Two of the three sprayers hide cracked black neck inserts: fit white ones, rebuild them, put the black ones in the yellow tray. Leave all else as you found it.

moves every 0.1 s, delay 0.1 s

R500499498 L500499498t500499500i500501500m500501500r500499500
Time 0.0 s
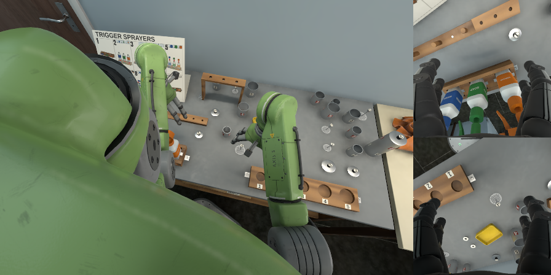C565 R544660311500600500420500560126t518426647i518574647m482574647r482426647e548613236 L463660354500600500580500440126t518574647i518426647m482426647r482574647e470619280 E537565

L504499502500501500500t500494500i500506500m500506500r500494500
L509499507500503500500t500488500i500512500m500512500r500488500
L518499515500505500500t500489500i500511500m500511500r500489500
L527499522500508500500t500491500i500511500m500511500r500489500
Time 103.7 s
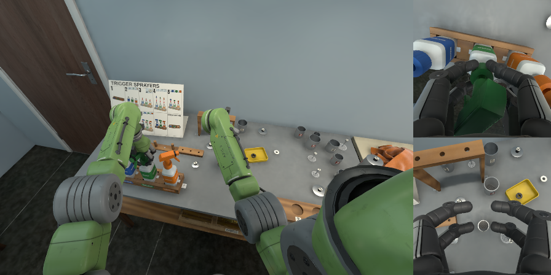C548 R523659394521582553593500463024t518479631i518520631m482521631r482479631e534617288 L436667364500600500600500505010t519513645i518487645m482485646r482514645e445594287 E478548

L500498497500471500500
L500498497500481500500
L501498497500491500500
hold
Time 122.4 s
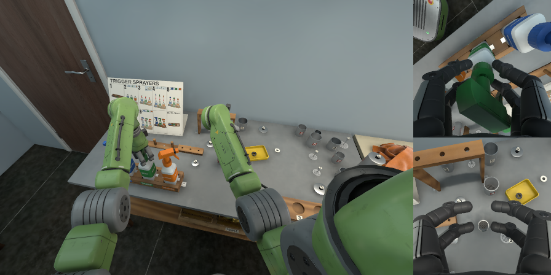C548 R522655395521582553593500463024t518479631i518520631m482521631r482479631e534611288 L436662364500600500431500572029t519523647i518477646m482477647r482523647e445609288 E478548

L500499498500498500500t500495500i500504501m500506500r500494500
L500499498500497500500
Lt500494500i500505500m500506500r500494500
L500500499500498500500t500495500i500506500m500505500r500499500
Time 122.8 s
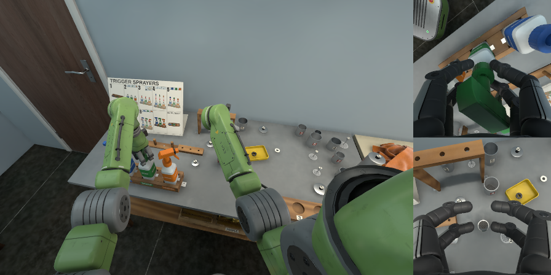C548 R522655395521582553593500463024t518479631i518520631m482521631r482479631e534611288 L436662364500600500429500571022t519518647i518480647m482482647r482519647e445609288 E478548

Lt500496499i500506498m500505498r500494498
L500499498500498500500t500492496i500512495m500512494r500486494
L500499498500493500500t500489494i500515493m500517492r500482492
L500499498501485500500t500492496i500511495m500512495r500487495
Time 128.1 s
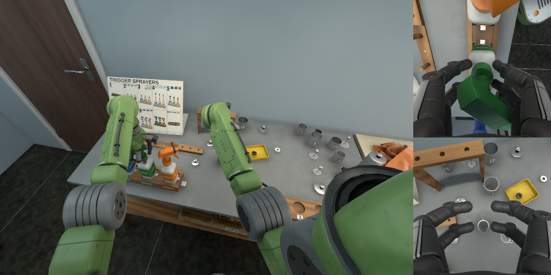C548 R522654395521582553593500463024t518479631i518520631m482521631r482479631e534609288 L436660364500600500481500402031t518523647i518477647m482477647r482523647e445602287 E478548

L500499498500557500500
L500500499500557500500
L500499499500557500500
L500499499500557500500
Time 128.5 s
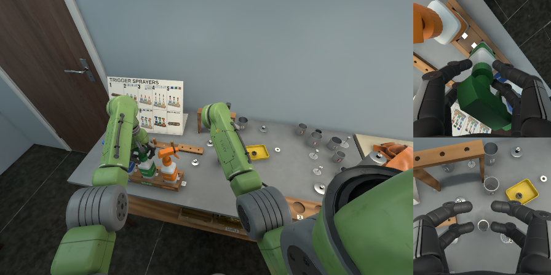C548 R522654395521582553593500463024t518479631i518520631m482521631r482479631e534609288 L436660364500600500411500454031t518523647i518477647m482477647r482523647e445605287 E478548

L500499498500556500500
L500500498500556500500
L500499498500555500500
L500499498500549501500
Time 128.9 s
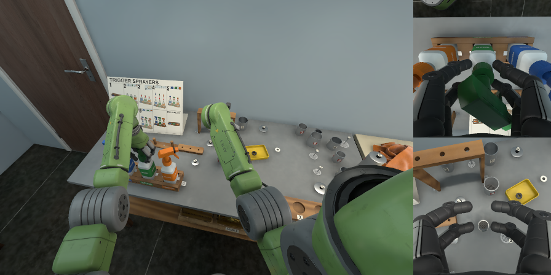C548 R522654395521582553593500463024t518479631i518520631m482521631r482479631e534609288 L436660364500600500403500523031t518523647i518477647m482477647r482523647e445607287 E478548

L500499499500541500500
L500499499500529500500
L500499498500519500500
L500499498500509500500
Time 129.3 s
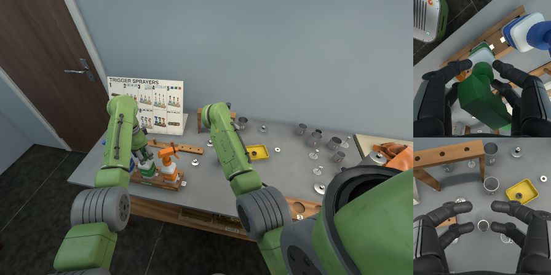C548 R522654395521582553593500463024t518479631i518520631m482521631r482479631e534609288 L436660364500600500434500575031t518523647i518477647m482477647r482523647e445608288 E478548

L500500498500503500500
hold
hold
L500499499501498500500t500497500i500503500m500503500r500497500
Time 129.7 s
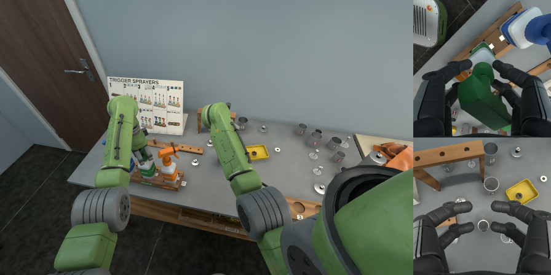C548 R522654395521582553593500463024t518479631i518520631m482521631r482479631e534609288 L436660364500600500439500579031t518523647i518477647m482477647r482523647e445608288 E478548

L500499499500497500500t500495500i500505500m500505500r500495500
L500499498500497500500t500495500m500505500r500494500
Lt500495500i500505500m500505500r500494500
Lt500495500i500505500m500505500r500495500
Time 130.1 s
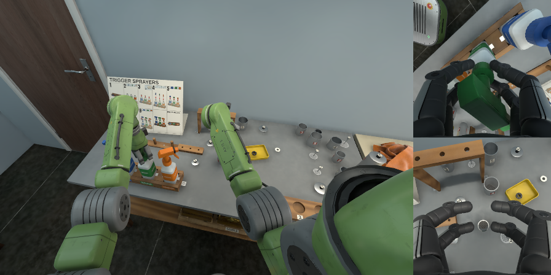C548 R522654395521582553593500463024t518479631i518520631m482521631r482479631e534609288 L436660364500600500436500577021t518518647i518481647m482482647r482519647e445608288 E478548

L500499498500498500500t500499499i500501499m500502499r500498499
L500499498500492500500t500496498i500506498m500506498r500493497
L500499498500485500500t500492497i500510496m500511496r500488495
L500499498500473500500t500491497i500512496m500512495r500487495
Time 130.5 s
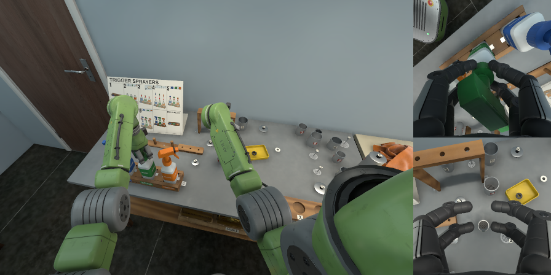C548 R522654395521582553593500463024t518479631i518520631m482521631r482479631e534609288 L436660364500600500430500572015t518516646i518485646m482485646r482515646e445608288 E478548

L500498498500461500500i500510496
L500498498500451500500
L500498498501447500500t500491496i500510496m500511495r500488495
L500498498501445500500t500490496i500512495m500513495r500486494
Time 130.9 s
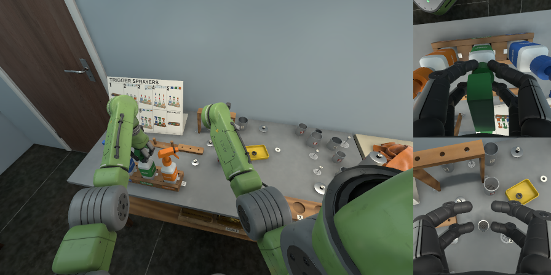C548 R522654395521582553593500463024t518479631i518520631m482521631r482479631e534609288 L436660364500600499405500532013t518515646i518486645m482486646r482514646e445606287 E478548

L500498498500445500500t500489495i500514494m500515493r500484493
L500498498500445500500t500489495i500515493m500516493r500483492
L500498498500445500500r500484493e500493502
L500498498500445500500
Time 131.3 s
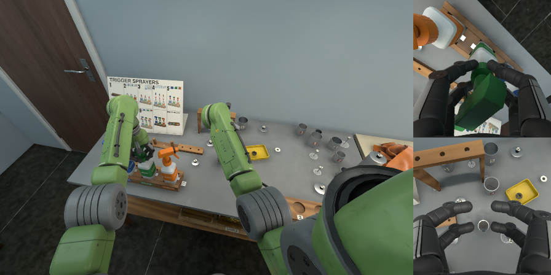C548 R523654395521582553593500463024t518479631i518520631m482521631r482479631e534609287 L436660364500600500415500447012t519514645i518487645m482486645r482514645e445603287 E478548

L500498498500445500500
L500498498500446500500
L500498498500445500500
L500498498500445500500e500495500
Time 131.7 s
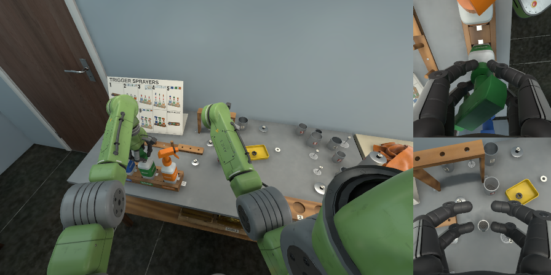C548 R522654395521582553593500463024t518479631i518520631m482521631r482479631e534609288 L436660364500600500477500403012t519514645i518487645m482486645r482514645e445600287 E478548

L501497498501445500500e500501501
L501497498501445500500
L501498498500445500500
L501498498500445500500
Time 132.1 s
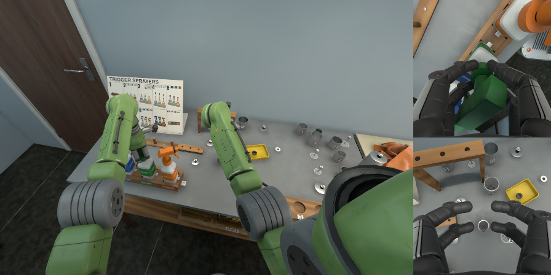C548 R523653395521582553593500463024t518479631i518520631m482521631r482479631e534609288 L436659364500600500553500415012t519514645i518486645m482486645r482514645e445598287 E478548

L501497498500446500500
L501497498500445500500
L500497498500446500500
L501497498501452500500
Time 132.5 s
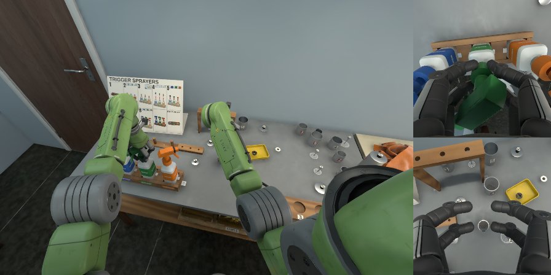C548 R523653395521582553593500463024t518479631i518520631m482521631r482479631e534609288 L436659364500600499597500477012t519514645i518486645m482486645r482513645e445592287 E478548

L501496498501460500500
L500497498500471500500
L500498499500481500500
L500499499500491500500t499492497i501513495m501513495r501487495
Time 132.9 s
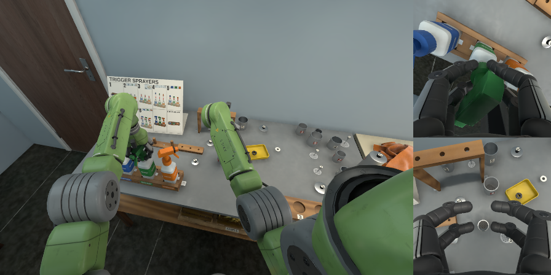C548 R522653395521582553593500463024t518479631i518520631m482521631r482479631e534609288 L436658364500600500596500528012t519514645i518486645m482486645r482514645e445590287 E478548

L500500498500497500500t499494498i501510496m501510496r501490496
Li501510496m501510496
L500499498i501510496m501510496r501490496
Li501510496m501510496r501490496
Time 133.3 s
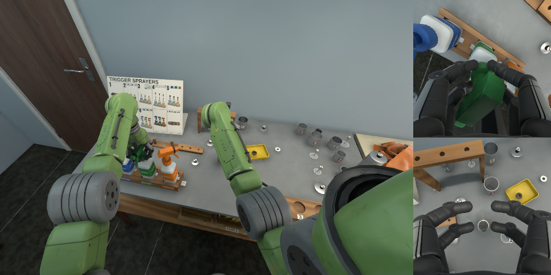C548 R522653395521582553593500463024t518479631i518520631m482521631r482479631e534609288 L436658364500600500595500533013t518515646i518486645m482486645r482514646e445590287 E478548

Re499495502 L500498498
L500494498
Re499496502 L500489499e500498502
Re499499502 L500484498500502500500e500501502
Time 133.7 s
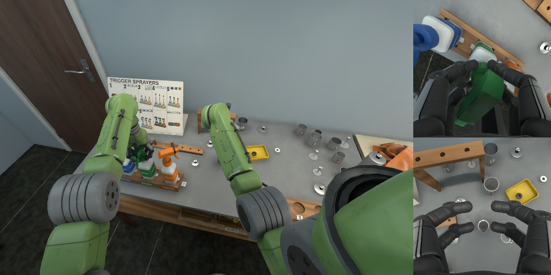C548 R522655395521582553593500463024t518479631i518520631m482521631r482479631e534609288 L436658364500600500595500533013t518515646i518486645m482486645r482514646e445590287 E478548

L500479498500504500500
L500481498500504500500
L500485499500503500500
L500491498
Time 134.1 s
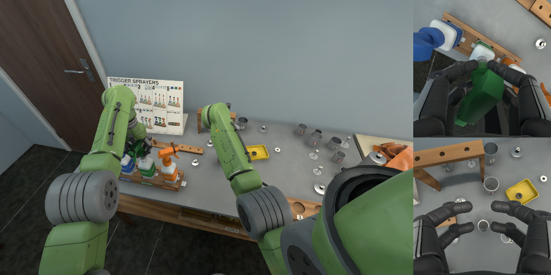C548 R522654395521582553593500463024t518479631i518520631m482521631r482479631e534608288 L436651364500600500596500528013t518515646i518486645m482486645r482514646e445589287 E478548

hold
L500499498
hold
hold
Re499494502 L500503498500498500500
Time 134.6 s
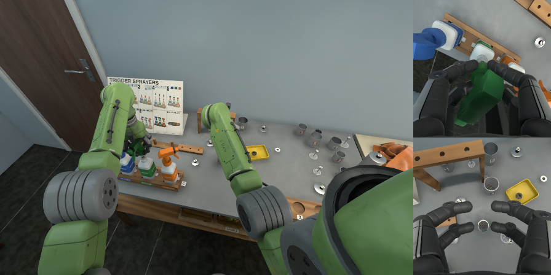C548 R522654395521582553593500463024t518479631i518520631m482521631r482479631e534608288 L436649364500600500596500528013t518515646i518486645m482486645r482514646e445587287 E478548

Re499493502 L500508498501495500500e500506500
L500514497505496500500
L500518495508498501500
L500513495509499501500
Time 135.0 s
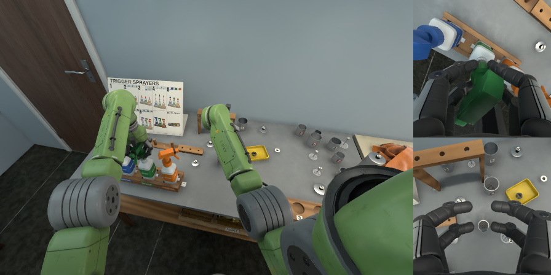C548 R522655395521582553593500463024t518479631i518520631m482521631r482479631e534608288 L436655364500600504595499532013t518515646i518486645m482486645r482514646e445592285 E478548

L500509495507500501500
L500506497i501510496m501509496r501490496
L500504498
L500503499500500500500
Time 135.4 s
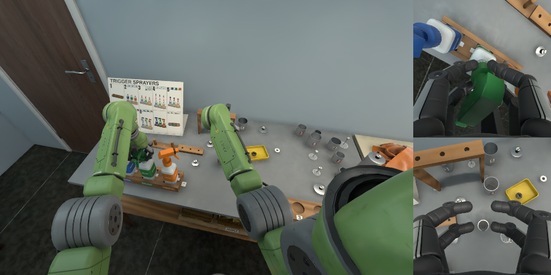C548 R522655395521582554593500463024t518479631i518520631m482521631r482479631e534608288 L436659363499599512595498532013t518515646i518486645m482486645r482514646e446599279 E478548

L500502500
L500500501
L499499502499500500500
L499500501497500499500
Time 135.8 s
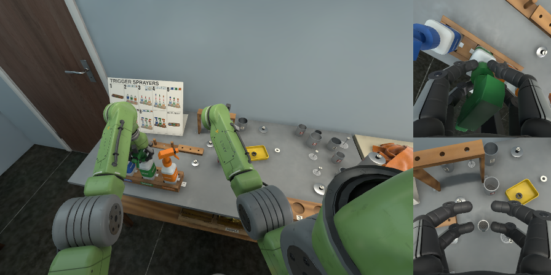C548 R522655395521582553593500463024t518479631i518520631m482521631r482479631e534608288 L436660363498599512595498532013t518515646i518486645m482486645r482514646e446599279 E478548

L500501500495500499500t500492497i501510496m501509497r501490496
L500501500494500499500
L500501500494500500500
L500501499495500500500
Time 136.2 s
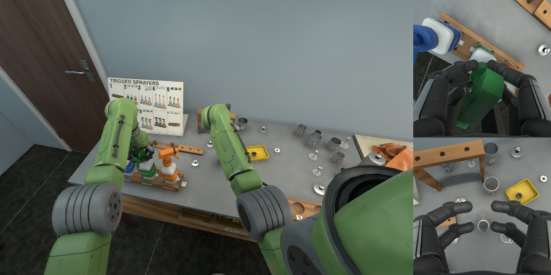C548 R522655395521582553593500463024t518479631i518520631m482521631r482479631e534608288 L436660364500600504595499532012t519515646i518486645m482486645r482514646e445596284 E478548

L500501498497500500500
L500501497
hold
L500500498t499493497i501511496m501510497r501490497
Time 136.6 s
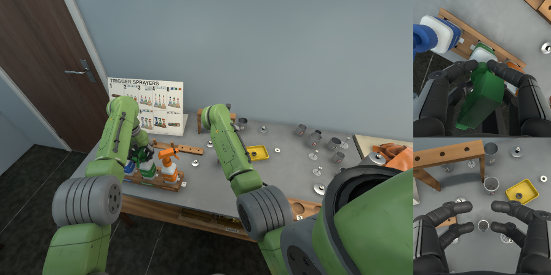C548 R522655395521582553593500463024t518479631i518520631m482521631r482479631e534608288 L436661364500600500595500532012t519514646i518486645m482486645r482514645e445594287 E478548

Li501512495m501511496r501489496
Li501511496m501510497r501490497e499519503
Li501511495m501510496r501490496
L500499498500501500500i501511495m501510496r501490496
Re499499502 L500499498500506500500i501512495m501511496r501489496e499504503
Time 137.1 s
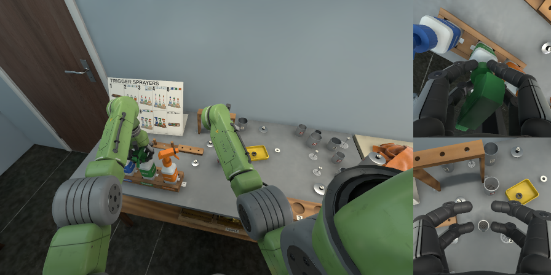C548 R522655395521582553593500463024t518479631i518520631m482521631r482479631e534608287 L436661364500600500595500532012t519514646i518486645m482486646r482514646e445594287 E478548

L500498498500515500500t499491496i501514494m501512495r501487495
L500498498500528500500t499493497i501511495m501509496r501490496
L500498498500540500500i501512495m501510496r501490496
L500499498500548500500t499491496i501514494m501512495r501487495
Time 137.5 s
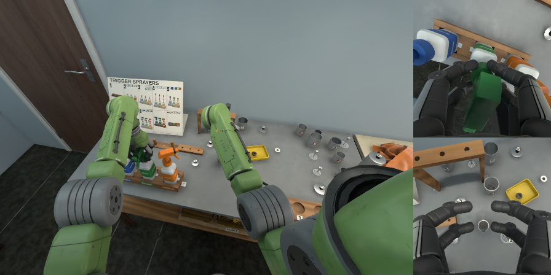C548 R522655395521582553593500463024t518479631i518520631m482521631r482479631e534607287 L436661364500600500600500504012t519514645i518486645m482486646r482514646e445595287 E478548

L501499498500552500500t499490496i501516493m501514494r501486494
L501498498500553500500i501517493m501515494r501485494
L500499498500553500500i501517493m501515494r501485494
L500499498500553500500i501517493m502516494r502485494
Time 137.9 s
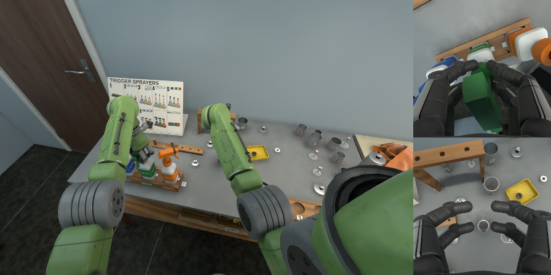C548 R523655395521582553593500463024t518479631i518520631m482521631r482479631e534607287 L436661364500600500577500436012t519514645i518486645m482486646r482513646e445598287 E478548

L500498498500554500500i501517493m502515494r502485494
L500498498500554500500i502517493m502515494r502485494
L500499498500554500500t499490495i502517492m502515493r502485493
L500499498500553500500i502517492m502515493r502485493
